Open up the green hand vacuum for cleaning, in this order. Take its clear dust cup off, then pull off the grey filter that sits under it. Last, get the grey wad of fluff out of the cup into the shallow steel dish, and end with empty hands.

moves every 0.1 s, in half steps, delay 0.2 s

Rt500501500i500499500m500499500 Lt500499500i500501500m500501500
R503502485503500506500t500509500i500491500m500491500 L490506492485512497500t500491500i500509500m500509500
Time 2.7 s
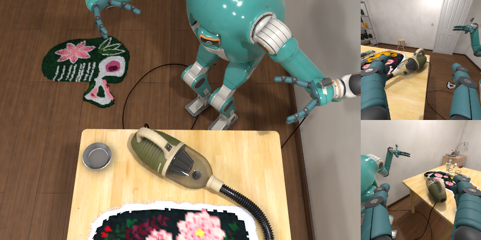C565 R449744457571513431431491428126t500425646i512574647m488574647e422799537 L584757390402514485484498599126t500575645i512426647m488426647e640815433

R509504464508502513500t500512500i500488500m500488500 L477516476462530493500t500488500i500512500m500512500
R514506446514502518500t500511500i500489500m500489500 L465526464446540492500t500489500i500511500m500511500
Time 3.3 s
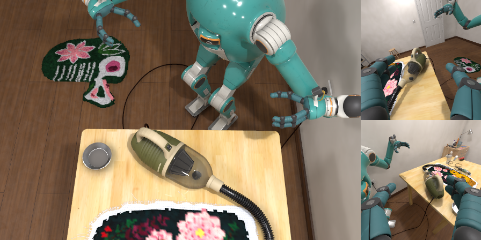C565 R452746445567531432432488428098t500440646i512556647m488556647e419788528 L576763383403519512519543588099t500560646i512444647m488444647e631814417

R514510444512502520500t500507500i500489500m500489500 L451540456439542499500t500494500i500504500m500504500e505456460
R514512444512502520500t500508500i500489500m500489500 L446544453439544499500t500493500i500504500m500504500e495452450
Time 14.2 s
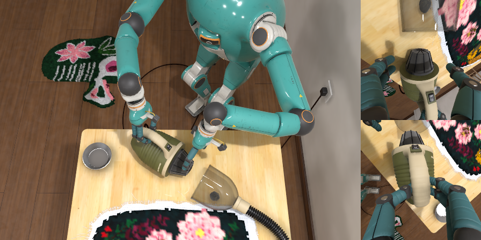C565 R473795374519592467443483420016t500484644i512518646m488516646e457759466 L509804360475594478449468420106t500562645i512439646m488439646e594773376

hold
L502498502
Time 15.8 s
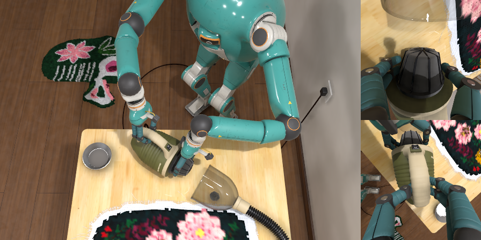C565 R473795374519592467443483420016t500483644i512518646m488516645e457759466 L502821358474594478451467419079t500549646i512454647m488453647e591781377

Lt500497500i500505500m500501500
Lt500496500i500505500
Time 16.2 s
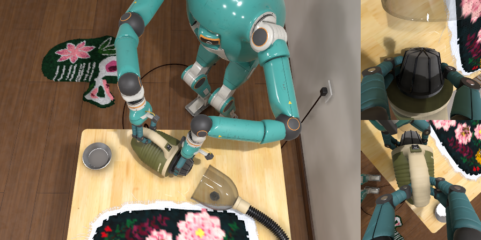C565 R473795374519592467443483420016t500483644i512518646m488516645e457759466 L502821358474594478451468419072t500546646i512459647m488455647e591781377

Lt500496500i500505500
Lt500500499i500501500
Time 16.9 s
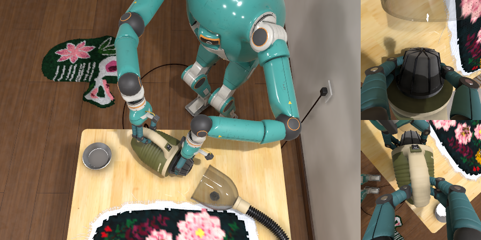C565 R473795374519592467443483420016t500483644i512517646m488516645e457759466 L502821358475594478451468419065t500542645i512464647m488456646e591781377

L515498493t500468492
L517498491
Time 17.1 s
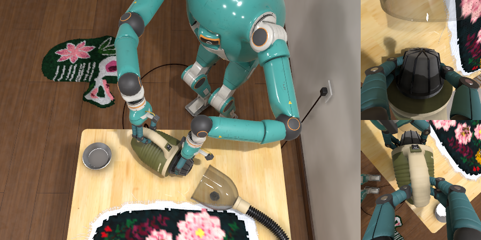C565 R473795374519592467443483420016t500483644i512517646m488516645e457759466 L503821358474594478450468419064t500541645i512464646m488456646e591781377

L515498491
L511500496
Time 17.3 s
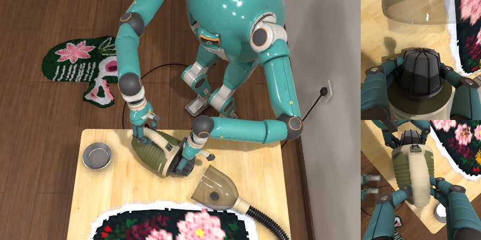C565 R473795374519592467443483420016t500483644i512517646m488516645e457759466 L505821357474594478451468419064t500541645i512464646m488456646e593780377

L507500497
hold
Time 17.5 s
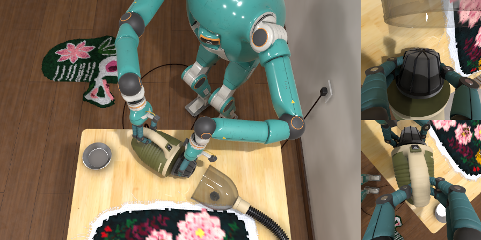C565 R473795374519592467443483420016t500483644i512517646m488516645e457759466 L506821356474594478451468419064t500541645i512464646m488456646e594780377

hold
L500498502
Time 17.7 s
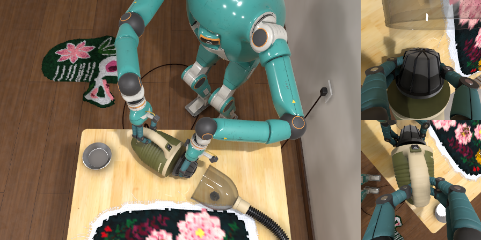C565 R473795374519592467443483420016t500483644i512517646m488516645e457759466 L506821356474594478451468419064t500541645i512464646m488456646e594779377

Rt500517493i500483493m500487495 L503498504
Rt500506498i500494498m500496499 L514492512
Rt500499500i500501500m500501500 L529488523
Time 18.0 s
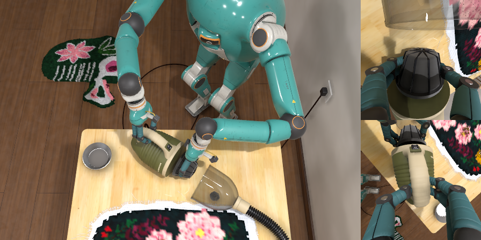C565 R473795374519592467443483420016t500483644i512517646m488516645e457759466 L506821356474594478451467419064t500541645i512464646m488456646e595779377

Rt500498500i500502500m500502500 L537486536
R500494502t500498500i500503500m500503500 L538486542
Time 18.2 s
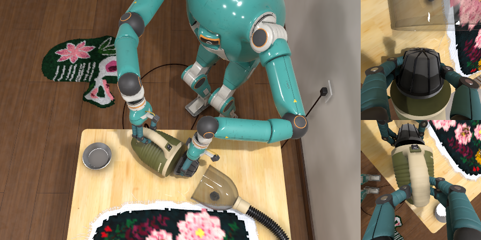C565 R473794374519592467443483420019t500481645i512519646m488517646e457759466 L509820358474594478451467419064t500541645i512464646m488456646e598778377

R499490504t500497499i500503499m500503499 L539488548
R498484509t500488500i500512500m500513500 L542490551500498500500
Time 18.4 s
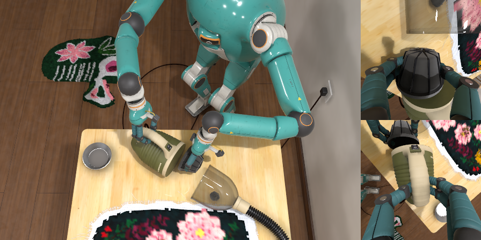C565 R473794374519592467443483420024t500479645i512520646m488519646e457759466 L513818363474594477451467420064t500541645i512464646m488457646e602775378

R491470516t500477499i500519500m500524499 L544494549502496502500
R486458523500500502500t500479500i500517501m500523500 L545498542507494503500
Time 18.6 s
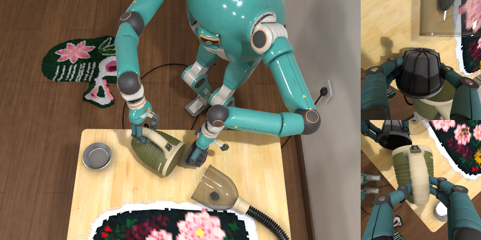C565 R473792375519592467443483420031t500475645i512524646m488523646e456758466 L518817368474594477451467419064t500541645i512464646m488457646e607772379

R474458537501500504500t500489500i500511500m500512500 L544506530509490506500
R463464550501502508500m500502500 L544514518512486510500
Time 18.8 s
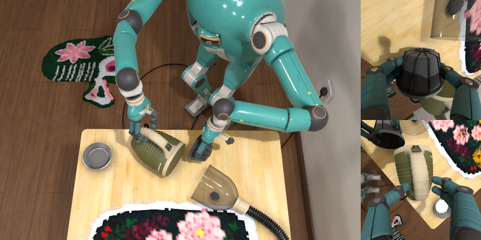C565 R471788377519592467443483420061t500460645i512536647m488539646e454757468 L523817373474594478453468418064t500541645i512464646m488457646e613768381

R454478558500504510500t500501501e439496542 L538516509514486510500
R455488561500502512500 L534516506514488510500
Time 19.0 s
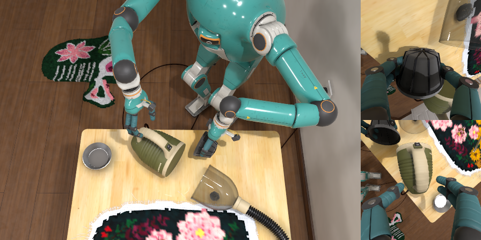C565 R467784382516593467443481420067t500457645i512540647m488543646e448756471 L527819375471594480459470414064t500541645i512464646m488457646e619763384

R449498567503502514500 L532518506514486510500e542480529
R441498576501504516500 L538522507516484511500
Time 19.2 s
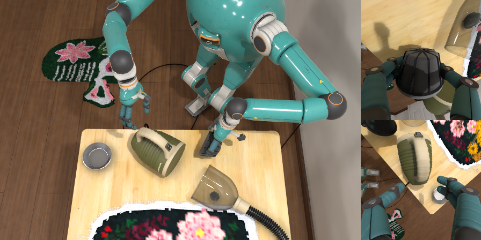C565 R462782389511593466443478421067t500457646i512541646m488541646e441756476 L531820376469594484464473411064t500541645i512464646m488457646e624757387

R434498584501506518500 L542524504516482511500
R431500588501506518500 L539524503514484510500
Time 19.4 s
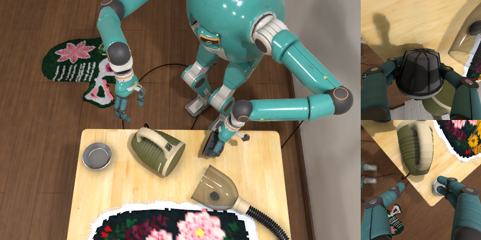C565 R456782397505594466444474422066t500458646i512541646m488541646e435757483 L535822377466593488471477407064t500541645i512464646m488457646e629759391

R431498586501504518500 L529522503510488508500
R431498586501504518500 L519522503505492505500
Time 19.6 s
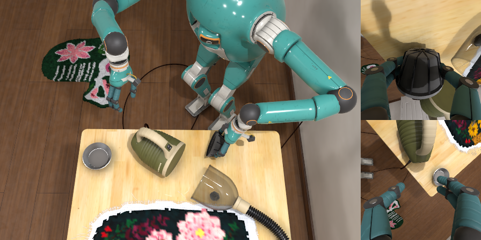C565 R448782406498594466444471423066t500458646i512541646m488541646e428758491 L539825377463592490477481404064t500541645i512464646m488457646e634766395

R431498586501504518500 L511522502503496504500t500480497i500516497m500517498
R431498586501504518500 L504520501t500497500i500503500m500503500
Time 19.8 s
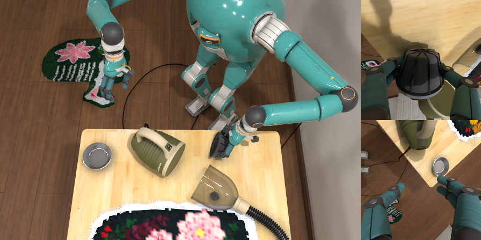C565 R441782415491594466445467424066t500458646i512541646m488541646e423759499 L541827377461591491481482403064t500541645i512464646m488457646e637770398

R443500574503504516500 L502516500t500501500i500499500m500499500
R469500540 Lt500502500i500497500m500497500
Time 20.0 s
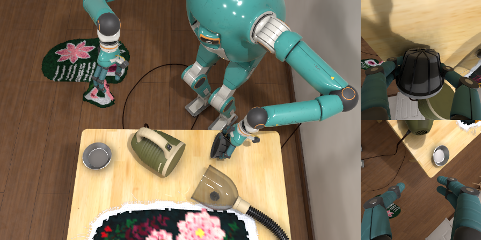C565 R433781425484593466446463425066t500458646i512541646m488541646e419759508 L542829377460591492482483403065t500542645i512464647m488456646e638771399

R492500510 Lt500503500i500496500m500496500
R500500498500500500500 Lt500505500i500491500m500494500
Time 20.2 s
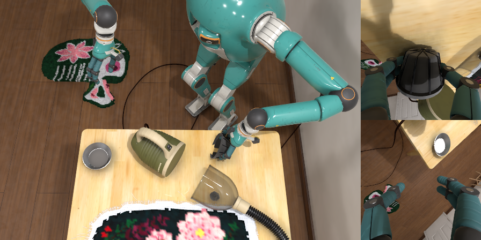C565 R429781430480592467446461425066t500458646i512541646m488541646e417759513 L542830377460591491482483403069t500544645i512462647m488455646e638771399

Lt500507500i500489500m500494500
Lt500505500m500497500
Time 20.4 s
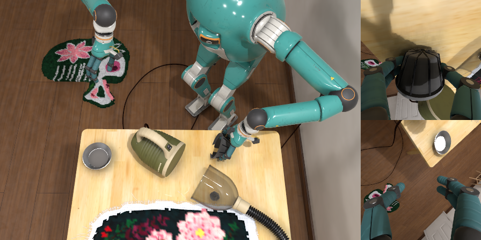C565 R429781430480592467446462425066t500458646i512541646m488541646e417759513 L542830377460591492482483403074t500546645i512459647m488452647e638771399

L500500500m500501500
Lm500501500
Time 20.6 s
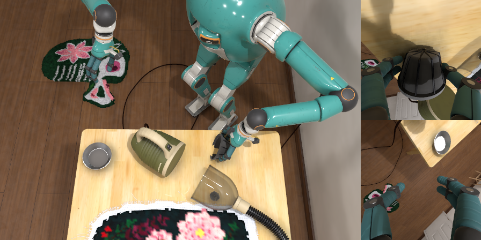C565 R429781430480592467446461425066t500458646i512541646m488541646e417759513 L542830377460591492482483403083t500550645i512452647m488449647e638771399

Le498510500
Re498492502 Le499530504
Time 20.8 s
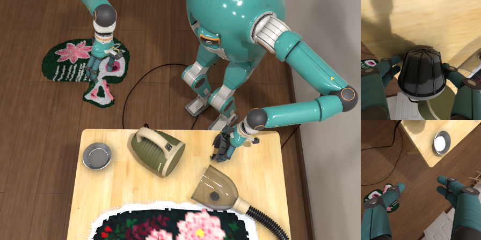C565 R429781430480592467446461425066t500458646i512541646m488541646e417759513 L542830377460591492482483403084t500551645i512451647m488450647e638771399

Le500548508
Le495544507
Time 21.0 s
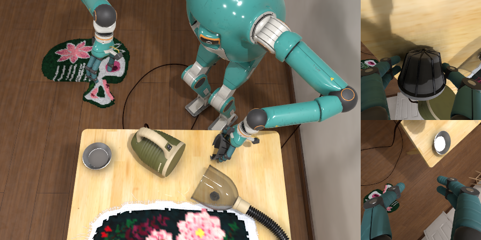C565 R429782430480592467446461425066t500458646i512541646m488541646e417759513 L542830377460591492482483403084t500551645i512451647m488450647e638774399

hold
hold
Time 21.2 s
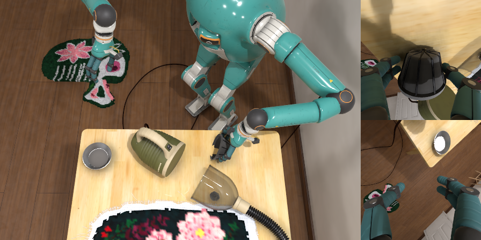C565 R429781430480592467446461425066t500458646i512541646m488541646e417758514 L542830377460591492482483403084t500551645i512451647m488450647e638779400

hold
L513472504
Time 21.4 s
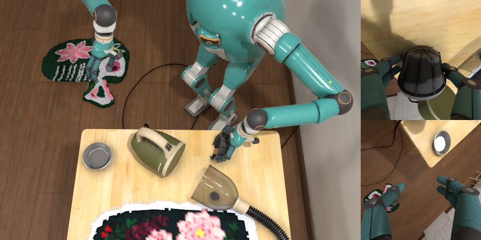C565 R429781430480592467446461425066t500458646i512541646m488541646e417758514 L542830377460591492482483403084t500551645i512451647m488450647e637780400

L525444503t500495500i500504500m500504500
L530436496500500498500i500505500m500505500
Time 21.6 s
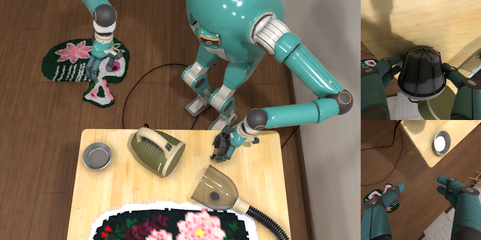C565 R429781430480592467446461425066t500458646i512541646m488541646e417758514 L543828377460591491482483403084t500551645i512451647m488450647e638779401

L530442484497502496500i500505500m500505500
R500500500 L529452462493506495500t500498500m500504500
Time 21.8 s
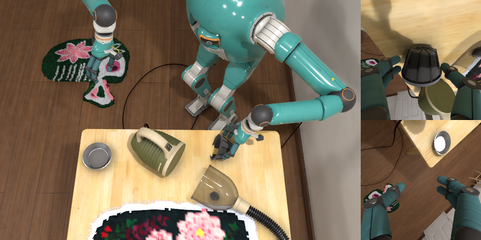C565 R429781430480592467446461425066t500458646i512541646m488541646e417758514 L546821377460591491482483403078t500548645i512453647m488452646e640777402

L532462441491510494500i500503500
L533468427488512492500t500490500i500509500m500509500
